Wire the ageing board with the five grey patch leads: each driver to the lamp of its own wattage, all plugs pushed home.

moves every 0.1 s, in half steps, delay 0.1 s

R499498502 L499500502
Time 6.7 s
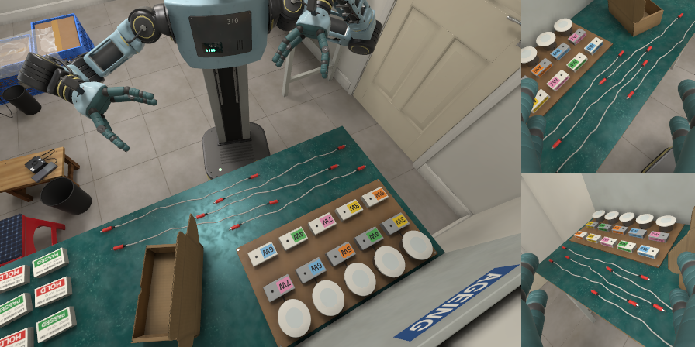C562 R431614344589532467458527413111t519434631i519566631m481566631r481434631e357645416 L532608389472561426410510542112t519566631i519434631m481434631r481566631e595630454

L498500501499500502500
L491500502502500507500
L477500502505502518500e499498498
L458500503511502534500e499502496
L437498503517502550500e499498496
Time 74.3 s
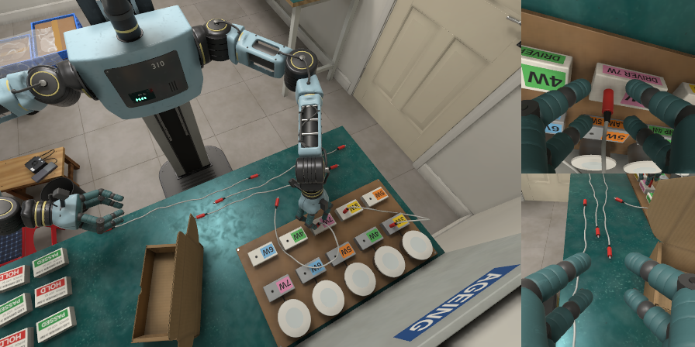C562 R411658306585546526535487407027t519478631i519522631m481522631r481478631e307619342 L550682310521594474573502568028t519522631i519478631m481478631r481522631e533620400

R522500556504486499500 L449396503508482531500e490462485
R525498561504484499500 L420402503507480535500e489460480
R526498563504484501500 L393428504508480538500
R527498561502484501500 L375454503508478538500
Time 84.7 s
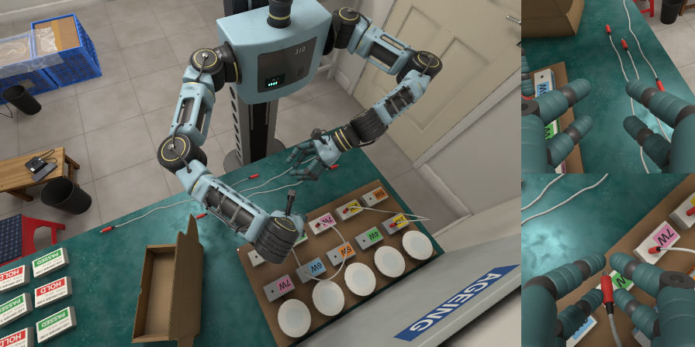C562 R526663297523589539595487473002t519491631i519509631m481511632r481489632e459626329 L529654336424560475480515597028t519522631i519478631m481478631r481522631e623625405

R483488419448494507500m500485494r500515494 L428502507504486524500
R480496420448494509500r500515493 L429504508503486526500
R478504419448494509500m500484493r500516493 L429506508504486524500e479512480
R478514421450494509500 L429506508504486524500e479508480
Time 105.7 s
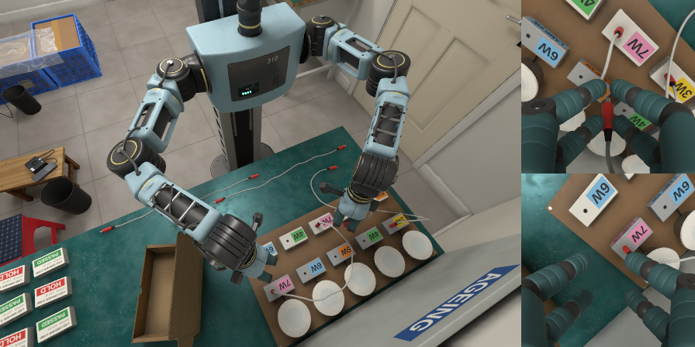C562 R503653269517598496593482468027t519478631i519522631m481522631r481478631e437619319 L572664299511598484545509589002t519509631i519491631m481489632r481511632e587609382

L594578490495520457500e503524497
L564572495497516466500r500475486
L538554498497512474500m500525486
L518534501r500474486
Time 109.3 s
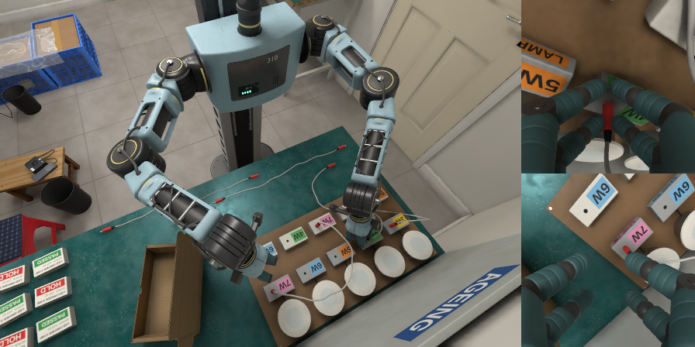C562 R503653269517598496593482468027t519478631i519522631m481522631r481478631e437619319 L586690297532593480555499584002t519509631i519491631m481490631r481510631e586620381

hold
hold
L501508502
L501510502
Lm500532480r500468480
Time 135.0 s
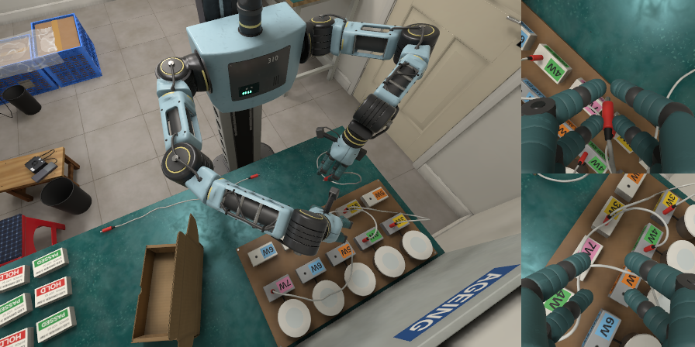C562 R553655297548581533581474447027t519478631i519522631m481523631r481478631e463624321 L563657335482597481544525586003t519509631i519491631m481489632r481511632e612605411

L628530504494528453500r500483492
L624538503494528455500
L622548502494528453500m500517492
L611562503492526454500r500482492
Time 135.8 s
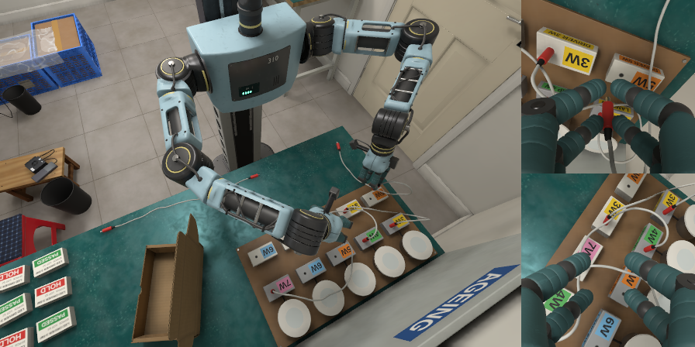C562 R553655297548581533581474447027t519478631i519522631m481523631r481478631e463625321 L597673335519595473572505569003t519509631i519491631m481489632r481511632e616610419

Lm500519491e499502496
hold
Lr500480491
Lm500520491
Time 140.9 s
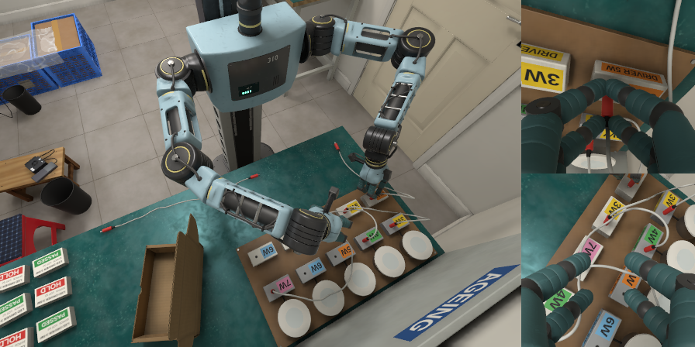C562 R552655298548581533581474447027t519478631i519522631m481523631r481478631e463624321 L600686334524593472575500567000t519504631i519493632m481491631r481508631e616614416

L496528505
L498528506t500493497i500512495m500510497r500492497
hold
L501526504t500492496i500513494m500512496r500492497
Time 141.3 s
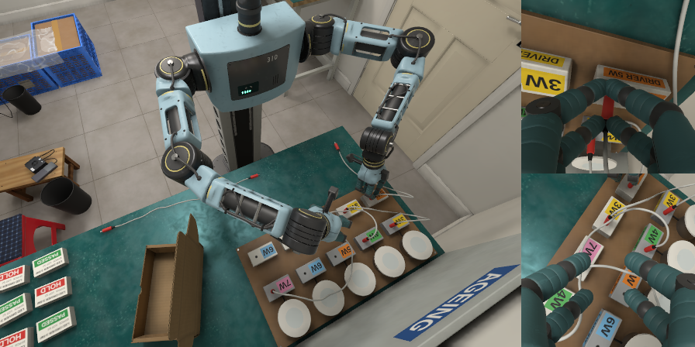C562 R552655298548581533581473447027t519478631i519522631m481523631r481478631e463624321 L599687334525593471575500566000t519504632i519493632m481489631r481506630e616614416

L501518504t500495497i500510495m500509496r500495498
L501500502t500505499i500499498m500500499r500503500
L499494502t500515500i500489499m500491500r500512501
L499490502t500517500i500485500m500488501r500514502
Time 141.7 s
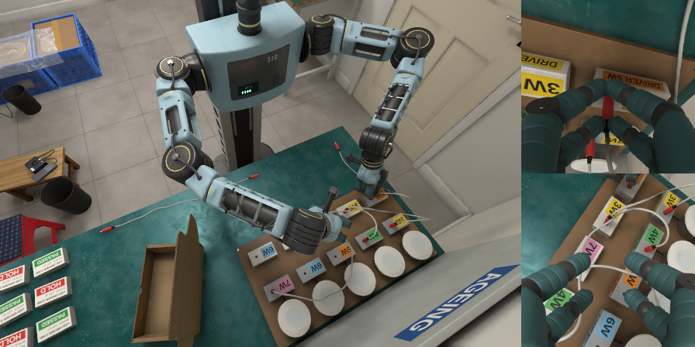C562 R553655297548581533581474447027t519478631i519522631m481523631r481478631e463625321 L599688334524593472575500567000t519507631i519492631m481489630r481509630e616614416

L499488502m500487500r500514501
Li500493500m500493500r500507501
Lm500498500
hold
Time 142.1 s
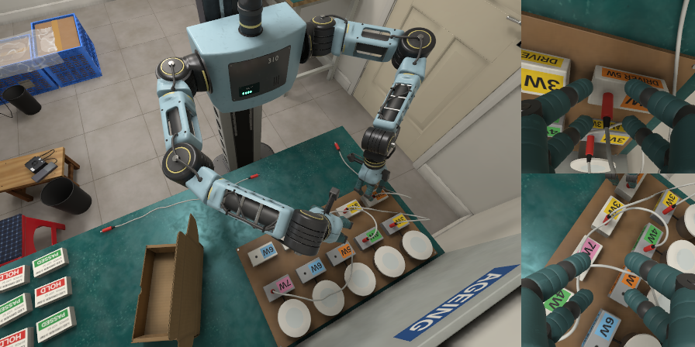C562 R553655297548581533581474447027t519478631i519522631m481523631r481478631e463624321 L599687334524593473575500567027t519522631i519479631m481477631r481522631e616614416

hold
hold
hold
hold
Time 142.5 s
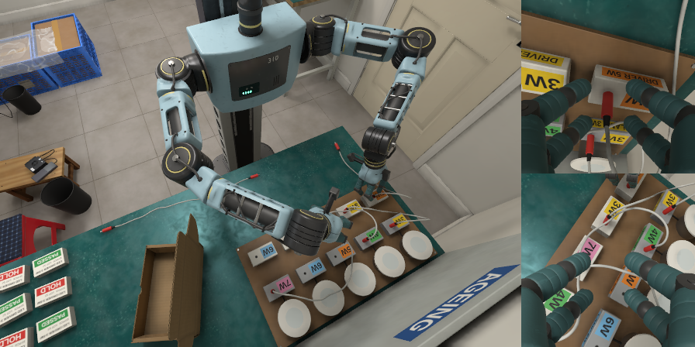C562 R553655297548581533581474447027t519478631i519522631m481523631r481478631e463624321 L599687334524593473575500567028t519522631i519478631m481478631r481523631e616614416

hold
L496498501
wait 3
R497498503
R493498511504498501500 L499494502501498504500
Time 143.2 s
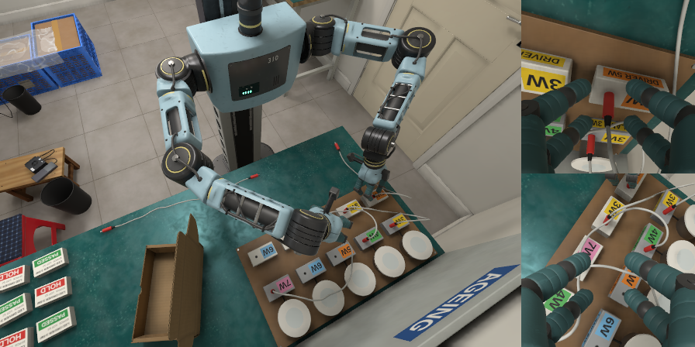C562 R553655297548581533581474447027t519478631i519522631m481523631r481478631e463624321 L599687334524593473575500567028t519522631i519478631m481478631r481523631e616614416

R487498524508494500500 L499486502502496509500
R477500546516486502500 L500472500505490518500
R469502566522478502500 L500460500507484527500
R467502584528472504500 L499452502507480535500
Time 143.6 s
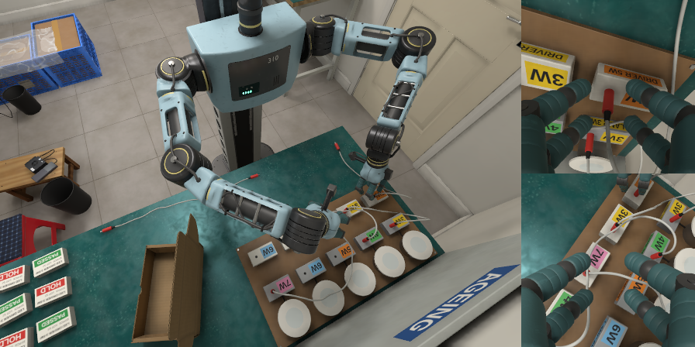C562 R550655303545579541584478451027t519478631i519522631m481523631r481478631e461626321 L599683334517596476571504570028t519522631i519478631m481478631r481523631e616613417

R468504595532468505500e491520502 L498446501508476539500
R470504602534468505500e499524502 L495444503509476542500
R474506603534468505500e505526504 L493444502509476542500
R478506604534468503500 L489444501509476542500
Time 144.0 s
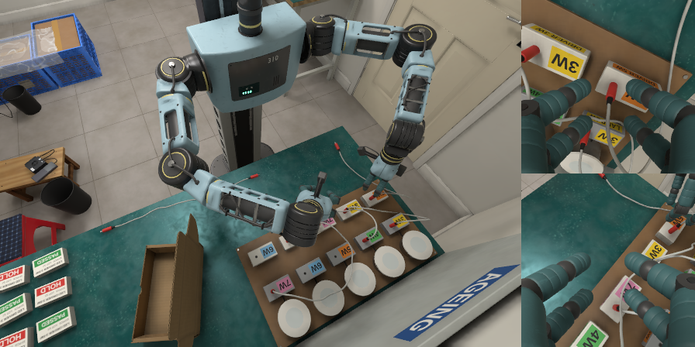C562 R546656319535571561592487462027t519478631i519522631m481523631r481478631e459630321 L598675334498598482559515579028t519522631i519478631m481478631r481523631e616612418

R484508605534466503500 L485446502510476540500
R488510606534466503500 L478450504510476540500
R491512608534466505500 L471456507510476540500
R498516607534466505500 L462466508509476542500
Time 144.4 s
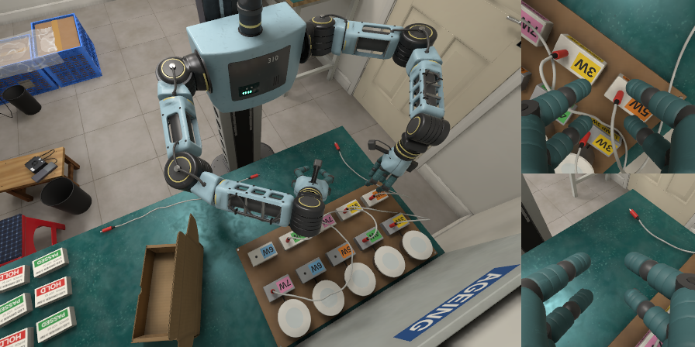C562 R544657336522559578597494478027t519478631i519522631m481523631r481478631e462636322 L595667335479597486544522587028t519522631i519478631m481478631r481523631e617612419

R506520605534468505500 L456474509507476541500e501502502
R519528596534468505500 L452486510508478539500e503510505
R529532583532470505500 L454492510508478538500e503510505
R533532555524476502500 L462496508508482531500
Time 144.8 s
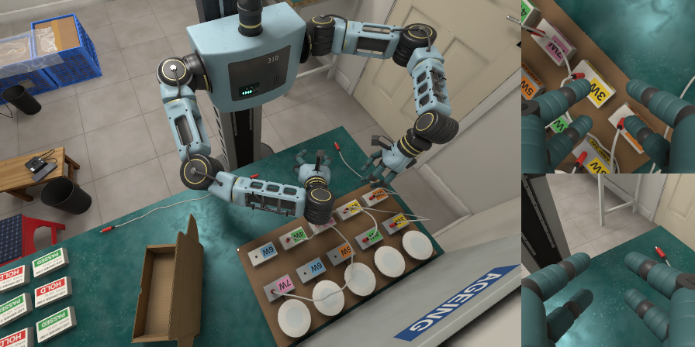C562 R547661353503542591600500497027t519478631i519522631m481523631r481478631e471642327 L587664336458590487525526593028t519522631i519478631m481478631r481523631e617613420

R529526529518482501500 L471496507504488524500
R520518512 L482496504503492513500
hold
hold
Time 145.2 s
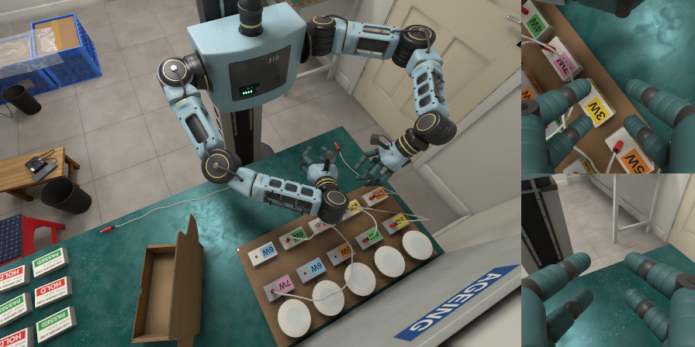C562 R551664355497536593600500503027t519478631i519522631m481523631r481478631e480643332 L584663337451586486519526595028t519522631i519478631m481478631r481523631e617614421

hold
hold
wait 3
R494498500
hold
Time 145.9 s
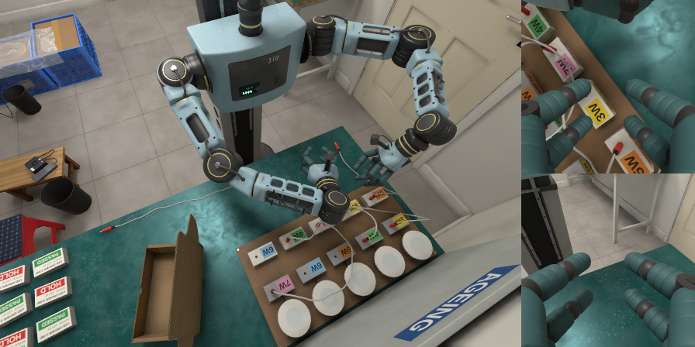C562 R551664355498536593600500503027t519478631i519522631m481523631r481478631e480643332 L584663337451586486518526595028t519522631i519478631m481478631r481523631e617614421

hold
R496500501
hold
hold
B500503500
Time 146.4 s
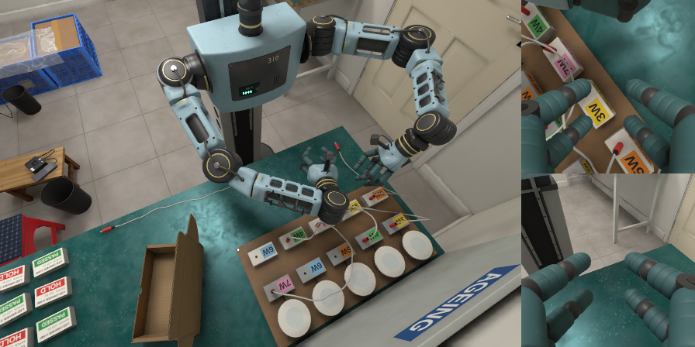C562 R550664355498536593600500503027t519478631i519522631m481523631r481478631e480643332 L584663337451586486518526595028t519522631i519478631m481478631r481523631e617614421

B500513500
B501527500
B502541501
B502550501
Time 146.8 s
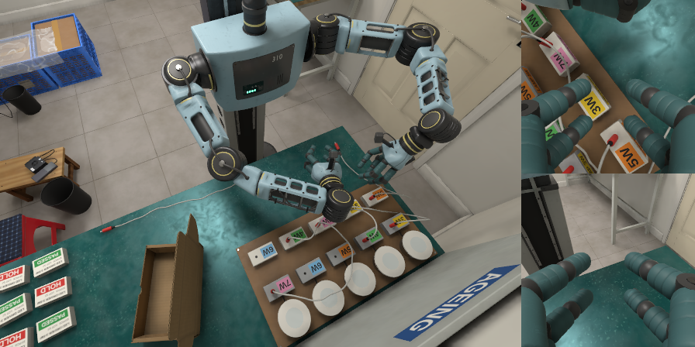C562 R561664360498536593600500503027t519478631i519522631m481523631r481478631e489643336 L595663342452587486518525595028t519522631i519478631m481478631r481523631e626614425

B502554501
B501553501
B501547501
B501537501
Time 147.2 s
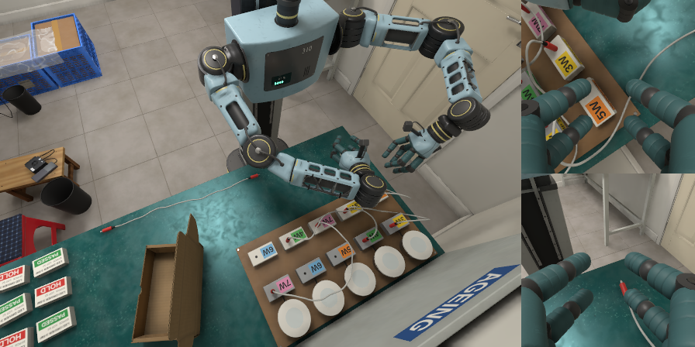C562 R580665369497536593600500503027t519478631i519522631m481523631r481478631e509643345 L614663351451586486518526595028t519522631i519478631m481478631r481523631e646614435

B501525501
hold
hold
hold
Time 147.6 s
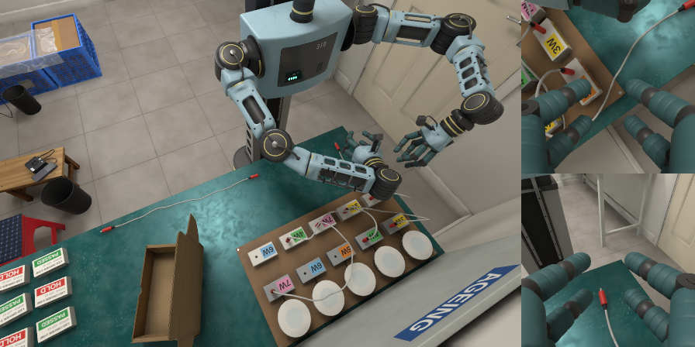C562 R586665371497536593600500503027t519478631i519522631m481523631r481478631e515643348 L620663354451586486518526595028t519522631i519478631m481478631r481523631e652614437

hold
L503500505
hold
hold
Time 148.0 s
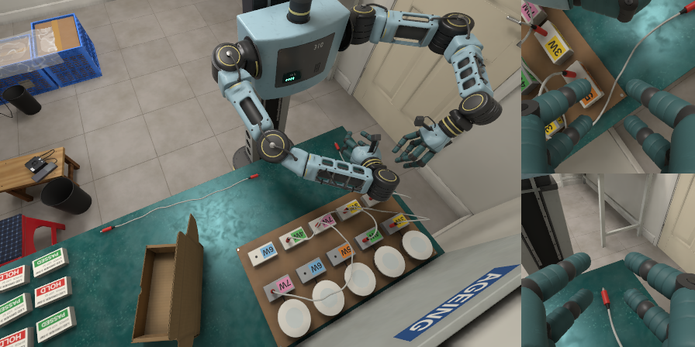C562 R585664371497536593600500503027t519478631i519522631m481523631r481478631e515643348 L620663354451586486518526595028t519522631i519478631m481478631r481523631e652614438

hold
hold
R495506509
R495518517
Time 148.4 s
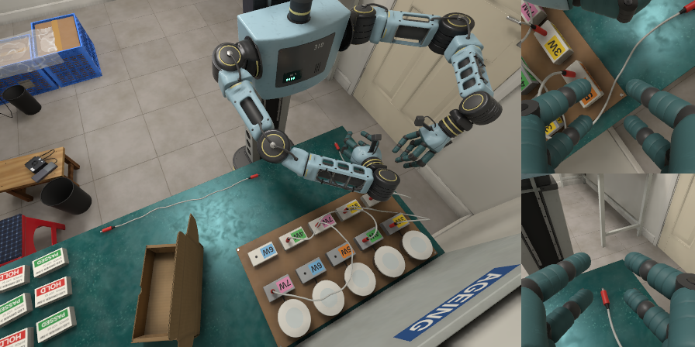C562 R585665371497536593600500503027t519478631i519522631m481523631r481478631e515643348 L619663353451586486518526595028t519522631i519478631m481478631r481523631e652614438

R494536531
R491554541
R491570549
R490580551
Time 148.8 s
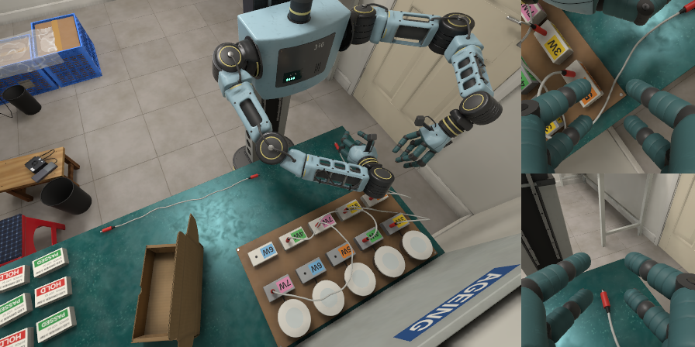C562 R585672377497536593600500503027t519478631i519522631m481523631r481478631e513648349 L619663353451586486518526595028t519522631i519478631m481478631r481523631e652614438

R489588547
R490590543t500504500i500496500m500495500r500504500
R492590537t500505499i500493498m500494499r500506499
R492586531t500505500i500495500m500496500r500504500e508526523
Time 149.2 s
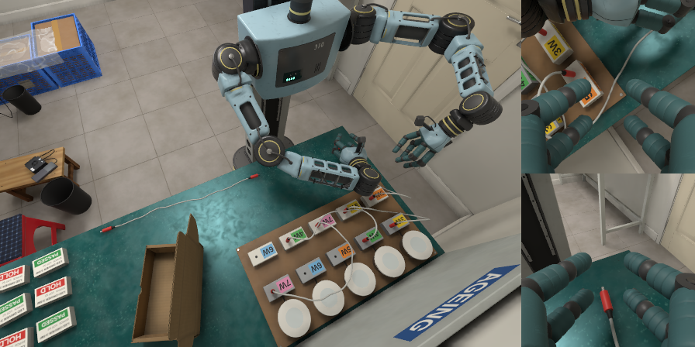C562 R584686384497536593600500503021t519481631i519519631m481519631r481481631e512655353 L619663353451586486518526595028t519522631i519478631m481478631r481523631e652614438

R494572523t500505500i500495500m500496500r500505500e511518520
R494552513t500505500i500496500m500496500
R496530505t500505500i500495500m500496500r500504500
R497514503t500505500i500495500m500496500r500505500
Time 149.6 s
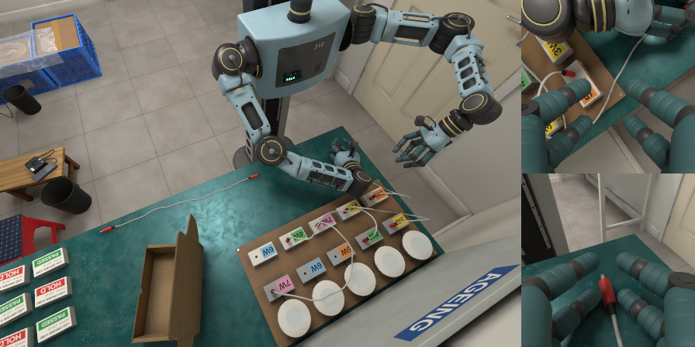C562 R583696387497536593600500503010t519487631i519513631m481515631r481485631e513658355 L619663354451586486518526595028t519522631i519478631m481478631r481523631e652614438

Rt500505500i500496500m500496500
R498504501t500505500i500495500m500496500r500505500
R498496501t500505500i500495500m500495500r500505500
R499484502t500504500i500495500m500494500r500506500
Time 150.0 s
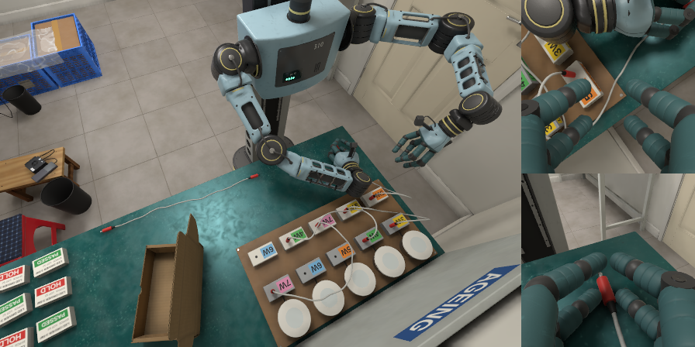C562 R583696386497536593600500503000t519493631i519508631m481514632r481486632e513658355 L619663353451586486518526595028t519522631i519478631m481478631r481523631e652614438

R499464502t500501500i500498500m500498499r500503499
R498446501t500502498i500497498m500496497r500505497
R496442501t500501499i500498499m500496498r500505498
R496450501t500499499i500500499m500496499r500504499
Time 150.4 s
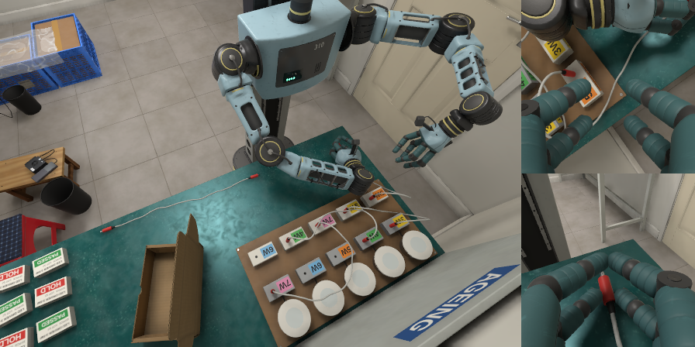C562 R583690387497536593600500503000t519494631i519507631m481513631r481488632e511657353 L619663354451586486518526595028t519522631i519478631m481478631r481523631e652614438

R498466501t500497500i500502500m500496500
hold
Rm500495499
Rr500505498
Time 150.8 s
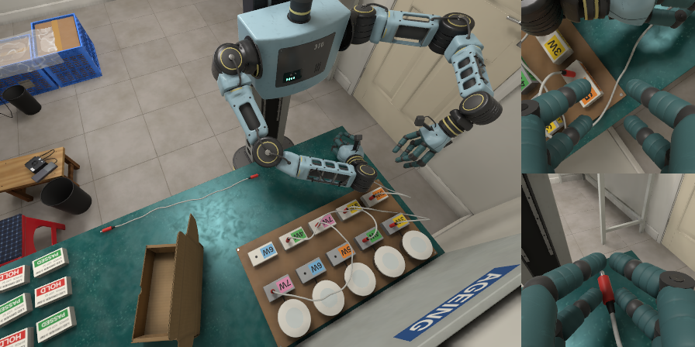C562 R583686387497536593600500503001t519491631i519509631m481513632r481487632e511656352 L619663353451586486518526595028t519522631i519478631m481478631r481523631e652614438

Rm500494498r500506498
Rr500507498
R497492497499498498500m500493498
R494482490493498496500r500508497
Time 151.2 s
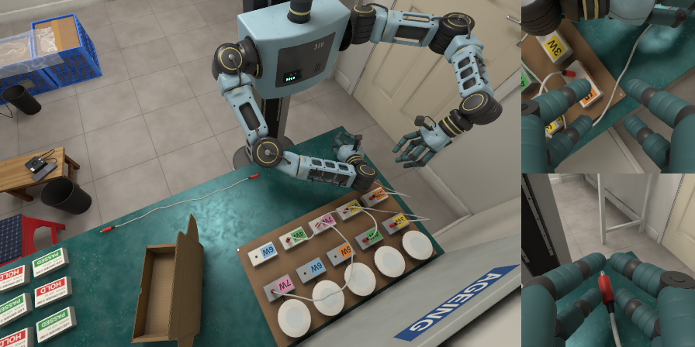C562 R583686387497536593600500503002t519491631i519509631m481512632r481487632e511656352 L619663353451586486518526595028t519522631i519478631m481478631r481523631e652614438

R490462475484496491500m500492498
R484442454475494485500r500509497
R477428432466492480500m500492497r500510496e473440453
R470424413461490477500m500491497
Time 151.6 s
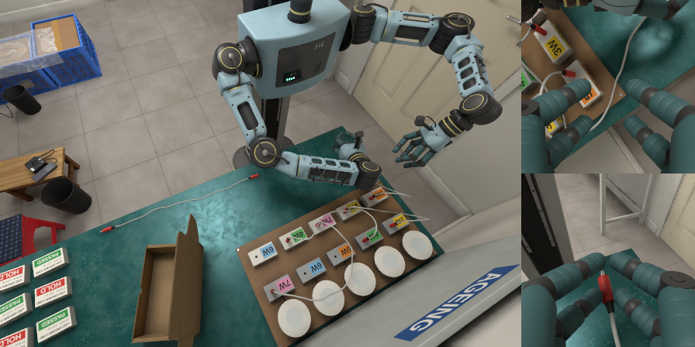C562 R582678380497547588600494506002t519491631i519509631m481512632r481488632e508651348 L619663353451586486518526595028t519522631i519478631m481478631r481523631e652614438

R467428402457490476500m500491496r500511496
R464436395455490475500m500490496
R462444390455490475500r500512495
R460452388455488475500m500490496
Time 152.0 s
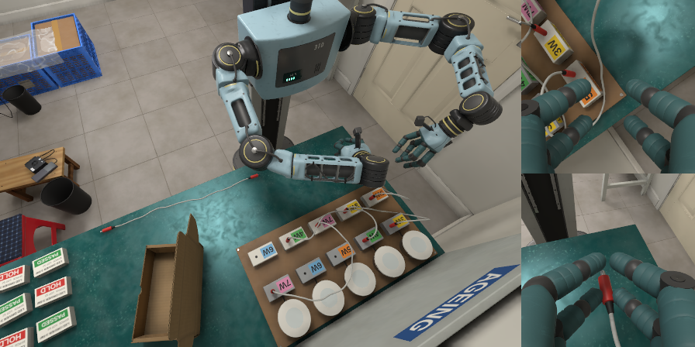C562 R576668364501567574598483514002t519491631i519509631m481511632r481488632e502640341 L619663353451586486518526595028t519522631i519478631m481478631r481523631e652615438

R461458386455488475500r500513495
R459466383455488475500m500489495
R460472381455490475500r500514494
R460478381455490475500m500488495e453458483
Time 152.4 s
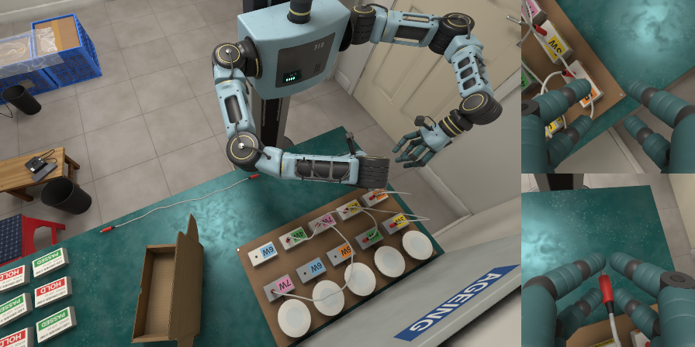C562 R570663345507583556593475525002t519491631i519509631m481511632r481488632e495633337 L619663353451586486518526595028t519522631i519478631m481478631r481523631e652615438

R460482381455490475500m500488495r500515494
R462488380453490475500
R462494380453490475500m500487494r500516493
R465500378453490475500
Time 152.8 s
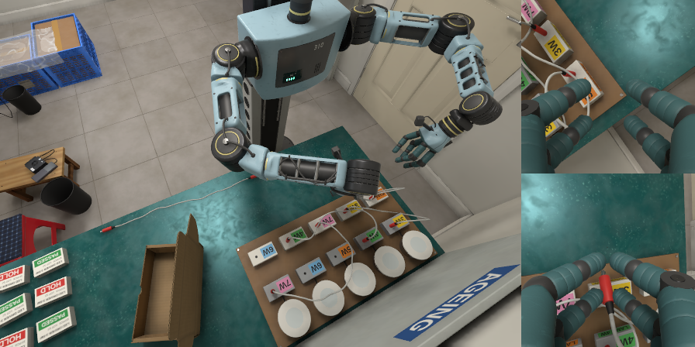C562 R565661325517592534588470537002t519491631i519509631m481511632r481488632e486628335 L619663353451586486518526595028t519522631i519478631m481478631r481523631e652615438

R467508379453490475500r500516493
R469516378453490475500m500486494r500517492
R474526381453490475500
R478538382453490475500
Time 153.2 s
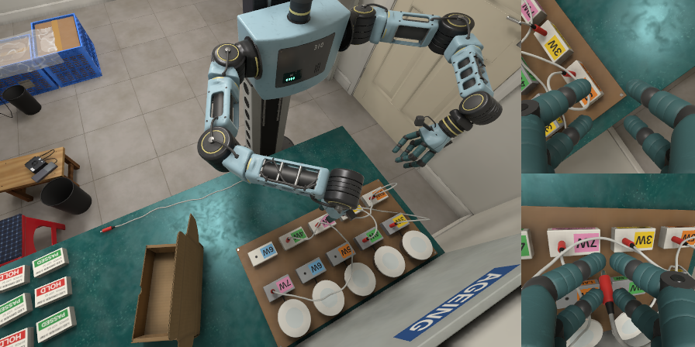C562 R559664302530595509580470551002t519491631i519509631m481511632r481489632e479628335 L619663353451586486518526595028t519522631i519478631m481478631r481523631e652615438

R488552393455490475500m500485493r500518492
R501568407455490475500
R510572432461492477500m500484493r500518491
R515566459468494481500r500519491e481530507
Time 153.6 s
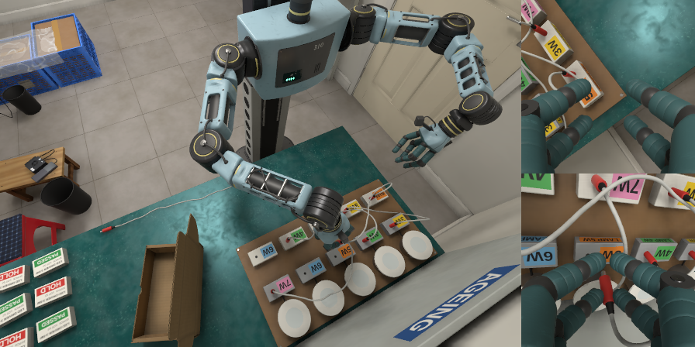C562 R559673287542590490574473562002t519491631i519509631m481511632r481489632e474633336 L619663353452586486518526595028t519522631i519478631m481478631r481523631e652615438

R513546483478496488500e488520505
R509528496m500483492
Rr500520490
Rm500482492
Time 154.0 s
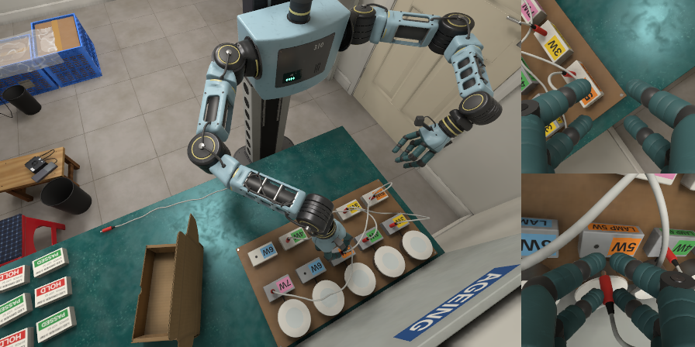C562 R561678286545588484572475565002t519491631i519509631m481511632r481489632e472635337 L619663353452586486518526595028t519522631i519478631m481478631r481523631e652614438

hold
hold
Rm500481491r500521489
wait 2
R501498502m500480491r500522489
hold
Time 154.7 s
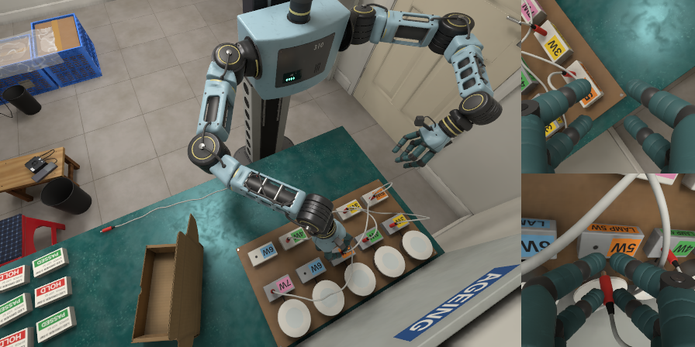C562 R561678286545588484572475565002t519491631i519509631m481511632r481489632e472635337 L619663353452586486518526595028t519522631i519478631m481478631r481523631e652614438

hold
Rm500479490
Rr500523488
hold
R497502503m500478489
R499520504494500507500
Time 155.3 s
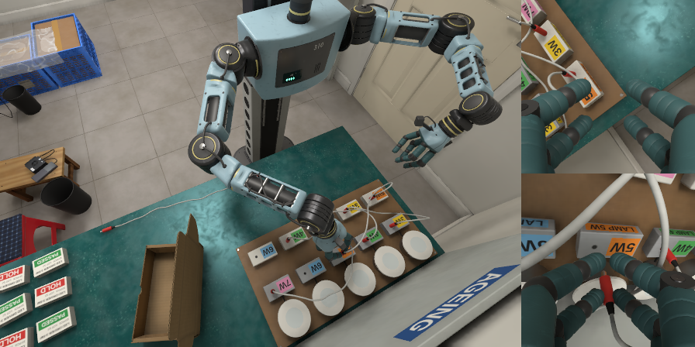C562 R562678286545588484572475565002t519491631i519509631m481511632r481489632e472635337 L619663353452586486518526595028t519522631i519478631m481478631r481523631e652614438

R499538504491500512500r500524488
R499548504491500512500m500477489
R499546502r500524487
R499538502
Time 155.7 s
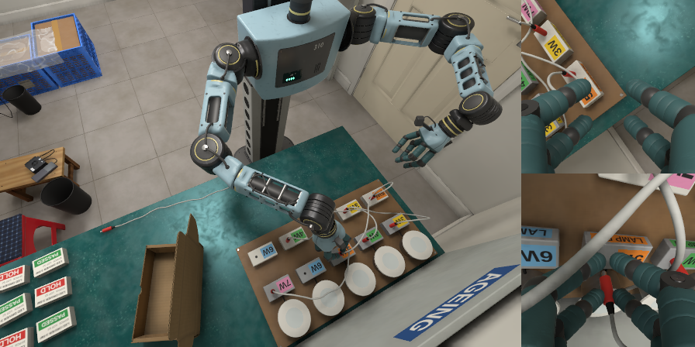C562 R562686286540589480573482566002t519491631i519509631m481511632r481489632e474637337 L619663353452586486518526595028t519522631i519478631m481478631r481523631e652614438

R499530502m500476488
R497526503r500525487
R498520501r500525486
R498514501m500475487
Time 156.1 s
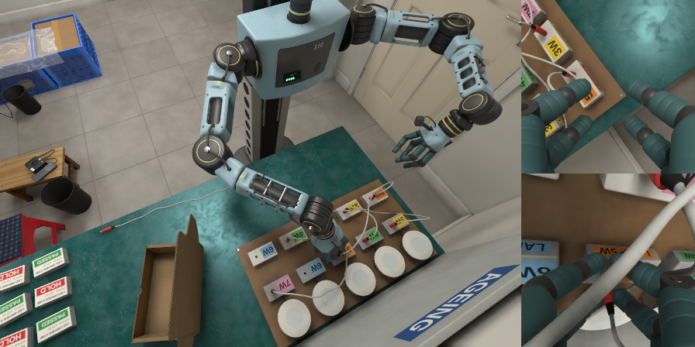C562 R561689286540589480573482566002t519491631i519509631m481511632r481489632e474639337 L619663354452586486518526595028t519522631i519478631m481478631r481523631e652614438

hold
Rr500525486
hold
R499508502m500474486r500525486
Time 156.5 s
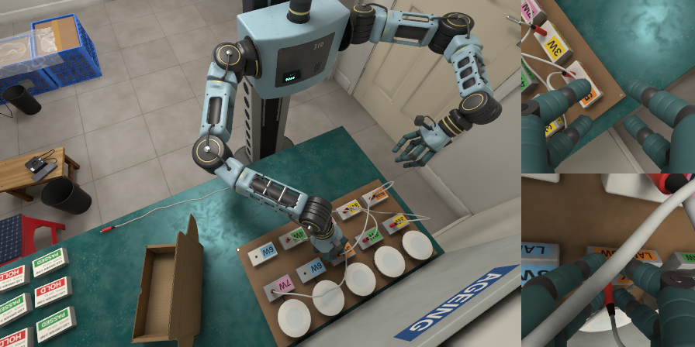C562 R562689286540589479573482566002t519491631i519509631m481511632r481490631e474639337 L619663354452586486518526595028t519522631i519478631m481478631r481523631e652615438

hold
R498508501502496501500t500505500i500495500m500491497r500508497
R498506499502490501500m500496499r500502499
R498502499t500493500i500507500m500503499r500496499
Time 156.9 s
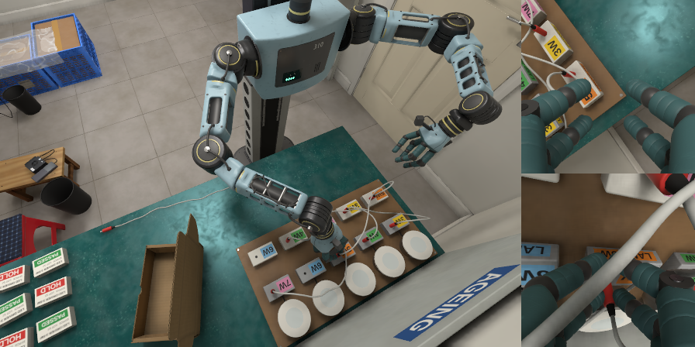C562 R561690286541589480572482567000t519493631i519507631m481512632r481489631e474639337 L619663354452586486518526595028t519522631i519478631m481478631r481523631e652615438

R499496502500500500500m500503498r500496499
R499486502498508506500m500503498r500496499
R501476502494508515500r500497500
R501472502489504524500m500501500
